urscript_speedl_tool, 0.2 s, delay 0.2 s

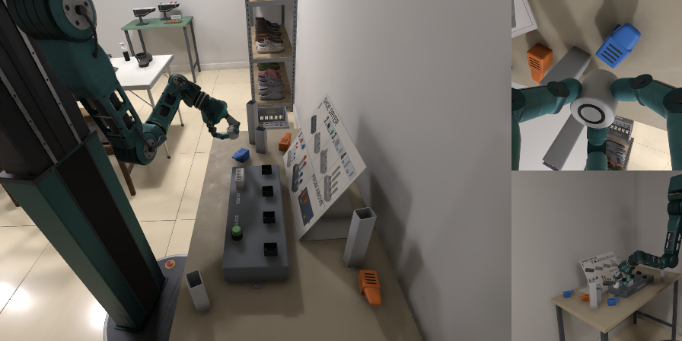R -120 535 913, 40 87 29, -82 20 54, 32, tips 0 -23 151, 20 11 151, -23 13 151. Base. Camera 689, -3 62 78, 100 6 0

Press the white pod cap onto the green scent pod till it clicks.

speedl(in_tool([0.159, -0.175, -0.053, 0.19, 0.13, 0.43]), a=5)
rq_move(226)
set_thumb([0.000, 0.000, 0.000])
set_index([0.000, 0.005, 0.003])
set_middle([0.005, 0.000, 0.000])
set_base([0.000, 0.000, 0.00])
